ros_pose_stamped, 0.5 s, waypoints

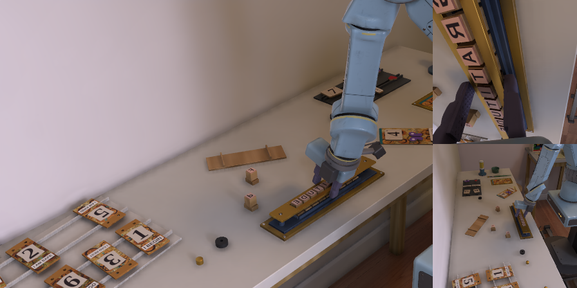R 425 146 33, 30 0 -95, -95 1 -30, 37. Camera -297 951 788, 70 -51 -50, -63 -77 -11
pose: {position: {x: 0.4252, y: 0.1458, z: 0.0332}, orientation: {x: -0.695, y: 0.703, z: -0.108, w: 0.108}}
gripper: {position: 0.0368}

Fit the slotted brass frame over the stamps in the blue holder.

pose: {position: {x: 0.4247, y: 0.1458, z: 0.0296}, orientation: {x: -0.695, y: 0.703, z: -0.108, w: 0.109}}
gripper: {position: 0.0000}
